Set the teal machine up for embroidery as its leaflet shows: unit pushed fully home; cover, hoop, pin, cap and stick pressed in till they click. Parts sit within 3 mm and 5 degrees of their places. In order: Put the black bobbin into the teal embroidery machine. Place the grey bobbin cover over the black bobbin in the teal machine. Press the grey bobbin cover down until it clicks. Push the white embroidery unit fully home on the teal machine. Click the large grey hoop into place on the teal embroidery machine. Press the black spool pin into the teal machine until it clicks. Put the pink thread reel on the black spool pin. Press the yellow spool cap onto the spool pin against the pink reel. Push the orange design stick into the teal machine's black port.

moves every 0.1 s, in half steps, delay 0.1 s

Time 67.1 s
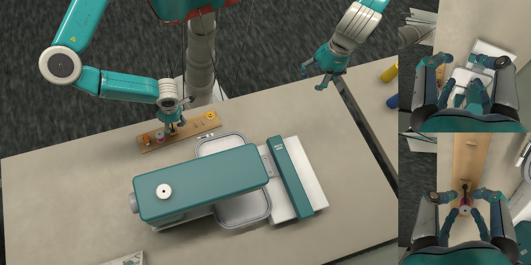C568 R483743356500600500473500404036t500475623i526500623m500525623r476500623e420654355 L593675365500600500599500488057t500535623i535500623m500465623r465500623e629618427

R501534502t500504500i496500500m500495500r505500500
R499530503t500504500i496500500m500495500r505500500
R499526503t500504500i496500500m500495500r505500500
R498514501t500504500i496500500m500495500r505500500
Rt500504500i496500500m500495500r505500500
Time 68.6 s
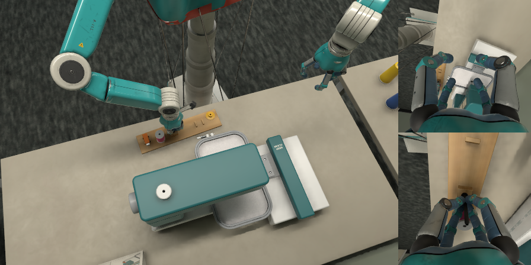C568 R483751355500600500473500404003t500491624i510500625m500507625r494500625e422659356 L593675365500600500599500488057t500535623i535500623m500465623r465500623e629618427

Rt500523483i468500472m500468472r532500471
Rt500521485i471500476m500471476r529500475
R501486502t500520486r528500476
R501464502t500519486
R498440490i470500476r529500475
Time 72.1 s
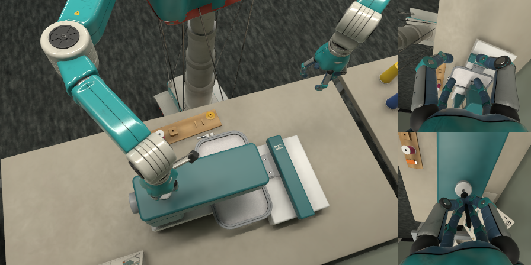C568 R483679284500600493474493404000t500494622i509500623m500506623r496500623e437624344 L593675365500600500599500488057t500535623i535500623m500465623r465500623e629618427

R499512503
R499510503
R499506503
R498504501t501519487i468501472m500470474r529500474
Rt501521485i465500468m500467470r532500470
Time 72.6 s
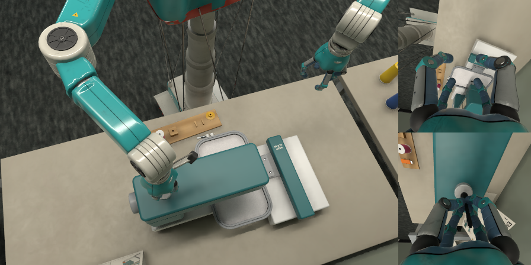C568 R484682285500600492473492404000t500494622i509500623m500505623r496500622e436625345 L593675365500600500599500488057t500535623i535500623m500465623r465500623e629618427

Rt501523482i463500463m500464465r535500464
Rt501525481i462500462m500463462r537500462
R499504503t501525481
R499506503t501525481
R498508501
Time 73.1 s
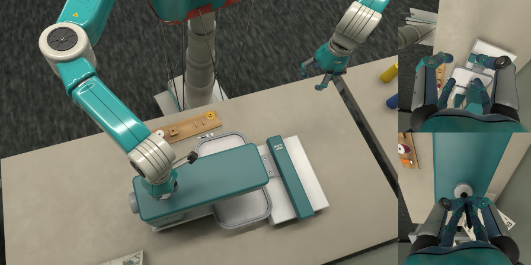C568 R483682284500600492473492404000t500494622i509500622m500506623r496500623e436626345 L593675365500600500599500488057t500535623i535500623m500465623r465500623e629618427

hold
hold
R499508503
R499512503
R498516501
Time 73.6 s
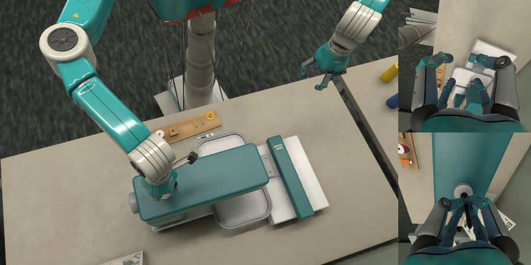C568 R484683284501600491473492404000t500494622i509500622m500506623r496500623e436626345 L593675365500600500599500488057t500535623i535500623m500465623r465500623e629618427

R498520501
R498522501
R499524503
hold
hold
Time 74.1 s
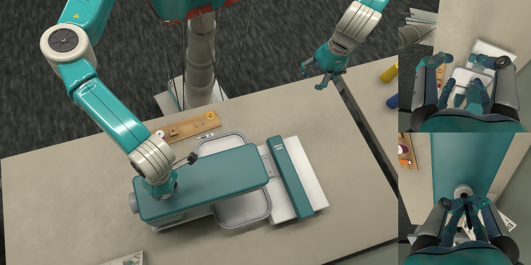C568 R483684284501600491473491404000t500494622i509500622m500506623r496500623e436627345 L593675365500600500599500488057t500535623i535500623m500465623r465500623e629618427

Rt500526478i464500465
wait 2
R500512500
R500506500
R500500500
R501494502
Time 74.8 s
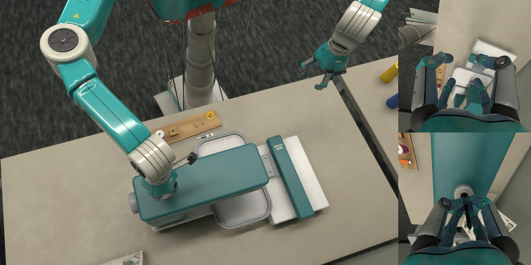C568 R483684284501600491473492404000t500494622i509500622m500506623r496500623e436626345 L593675365500600500599500488057t500535623i535500623m500465623r465500623e629618427

hold
Rt500524481i465500468m500465466r535500465
Rt500519487i471500478m500471476r529500476
hold
Rt500515491i477500484m500476483r523500483
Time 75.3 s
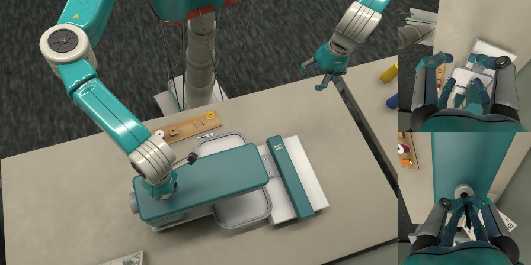C568 R483684284500600492473492404000t500494622i509500623m500506623r496500623e436626345 L593675365500600500599500488057t500535623i535500623m500465623r465500623e629618427

R501496502t500506497i491500495m500491495r509500495
Rt500499500i500500499m500501500r499500500
Rt500498499i501500499m500502500r497500500
Rt500497499i502500499m500503499r497500499
Rt500496500i503500500m500504500r496500500
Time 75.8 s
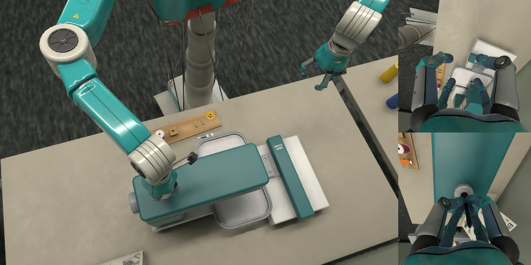C568 R483684284500600492473492404004t500491622i512500623m500508623r494500623e436626345 L593675365500600500599500488057t500535623i535500623m500465623r465500623e629618427

Rt500487500i512500500m500515499r484500500
Rt500480501i519500500m500521500r478500500
Rt500475500i525500500m500526500r473500500
Rt500478500i523500500m500524500r475500500
Rt500486500i515500500m500516500
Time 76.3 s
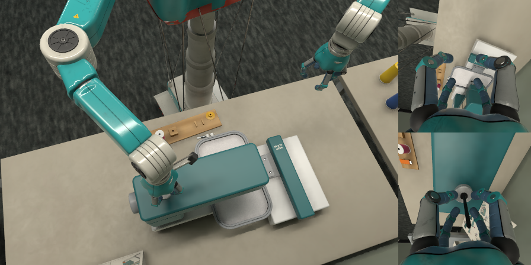C568 R484684284500600492473492404043t500471623i528500623m500527623r474500623e436626345 L593675365500600500599500488057t500535623i535500623m500465623r465500623e629618427

Rm500509500
Rr496500500
hold
hold
hold
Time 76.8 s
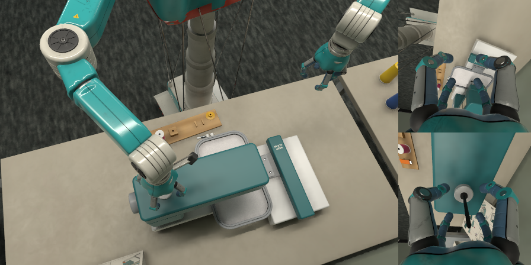C568 R484684284500600492473492404072t500457623i543500623m500543623r457500623e436626345 L593675365500600500599500488057t500535623i535500623m500465623r465500623e629618427

R499492503
R499474503
R500454504
R496444519
R491448540
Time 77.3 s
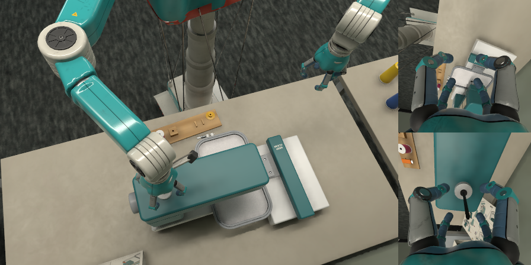C568 R484679285500600492473492404073t500457623i543500623m500543623r457500623e436624345 L593675365500600500599500488057t500535623i535500623m500465623r465500623e629618427

R488486564502500499500
R484530581
R482554588504500500500e437504526
R481560586
R484564583
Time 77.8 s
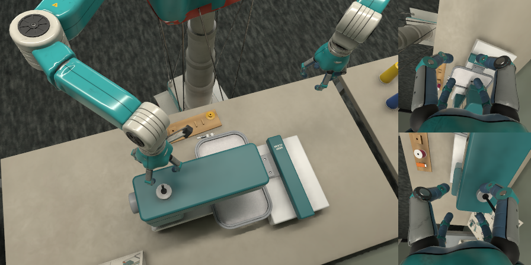C568 R479681304500600493474493404073t500457623i543500623m500543623r457500623e419622351 L593675365500600500599500487057t500535623i535500623m500465623r465500623e629618427

R485568578504500499500
R486572576
R486576571504500500500
R489580566
R490582564
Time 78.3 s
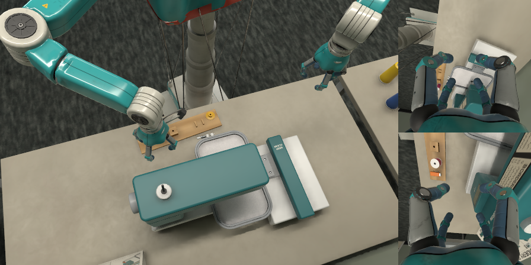C568 R476699322500600495473496404073t500457623i543500623m500543623r457500623e412626354 L593675365500600500599500487057t500535623i535500623m500465623r465500623e629618427

R490584564502500499500
R489584562504500500500
R488584560
R490584559502500499500
R491588555502500499500
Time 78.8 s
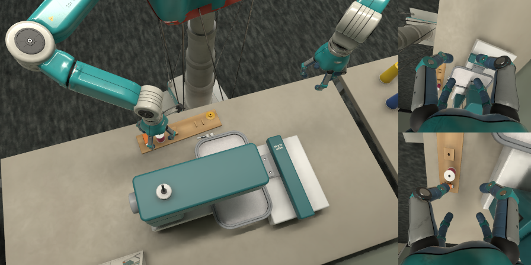C568 R473723338499600498473498404073t500457623i543500623m500543623r457500623e410636356 L593675365500600500599500488057t500535623i535500623m500465623r465500623e629618427

R492582546e510544503
R494566530e511538502
R497546514
R498524505
hold
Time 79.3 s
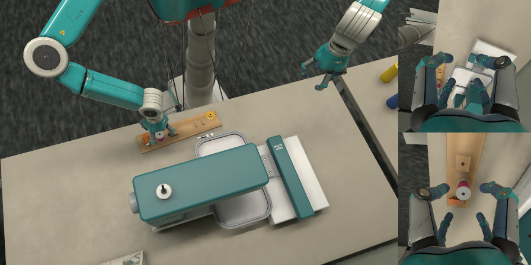C568 R471743348499600499473499404073t500457623i543500623m500543623r457500623e412648357 L593675365500600500599500488057t500535623i535500623m500465623r465500623e629618427

hold
hold
R501516502502500499500t500508500i492500500m500492500r508500500
R501536504t500512500i488500500m500488500r512500500
R501540504502498499500t500512500i488500500m500488500r512500500
